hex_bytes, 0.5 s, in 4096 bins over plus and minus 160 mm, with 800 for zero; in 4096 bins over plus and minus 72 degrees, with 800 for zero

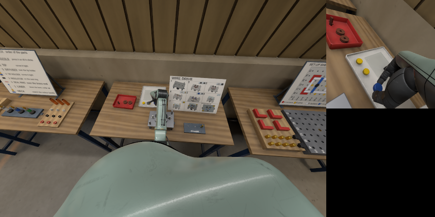R -72 775 587, 1 100 2, -38 -1 93, 8, tips 20 36 148, 21 73 150, 8 54 76, -14 52 67. Base. Head -26 56. Camera 888, 0 83 56, 100 0 0

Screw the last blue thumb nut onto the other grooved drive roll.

9433295637FC805567FFF800800800800800800800800800800800800800800800800800
